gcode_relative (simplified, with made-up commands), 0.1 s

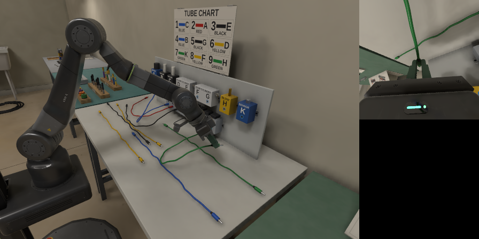R 610 -375 987, 48 -32 -82, 54 84 -1, 11. Base. Camera 106 -821 1422, 53 72 -45, 81 -59 1

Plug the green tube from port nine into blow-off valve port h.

G91 G1 X12.7 Y15.3 Z13.7 A0.4 B-0.2 C3.6 S0.4
